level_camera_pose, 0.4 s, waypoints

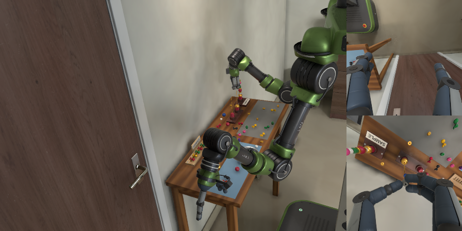R 247 891 1733, -1 100 0, 10 0 -99, 3, tips 0 -11 129, 12 9 130, -12 9 130. L 10 844 794, 0 100 0, -64 0 -77, 126, tips 0 75 145, 12 -74 147, -12 -74 147. Base. Camera 1880, -8 51 86, 99 15 0
R562723683499600500510500401003t500500500i500500500m500500500 L503711449500600500436500423126t500500500i500500500m500500500 B500500500

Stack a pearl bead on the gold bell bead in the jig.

R564725683500600499511499401001t500502499i500498499m500498499 L502711449500600500436500423126
